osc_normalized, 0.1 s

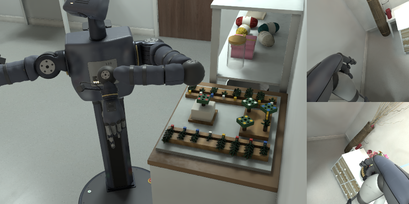R 404 -423 382, 0 0 -100, 100 0 0, 72, tips 15 -12 123, 16 105 124, 6 43 75, -10 40 66, -21 39 60. L 444 -4 252, 0 0 -100, -100 0 0, 72, tips 15 12 123, 15 -106 124, 6 -44 74, -10 -40 67, -21 -39 60. Base. Camera 1505 6 1100, -82 12 -56, 18 98 -5

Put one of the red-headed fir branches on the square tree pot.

[0.000, 0.000, 0.000, 0.000, 0.000, 0.000, -0.50, 0.000, 0.000, 0.000, 0.000, 0.000, 0.000, 0.000, 0.000, 0.000, 0.000, 0.000, 0.000, 0.000, 0.000, 0.000, 0.000, 0.000, 0.000, 0.000, 0.000, 0.000, -0.50, 0.000, 0.000, 0.000, 0.000, 0.000, 0.000, 0.000, 0.000, 0.000, 0.000, 0.000, 0.000, 0.000, 0.000, 0.000, -0.001, 0.000, 0.012]
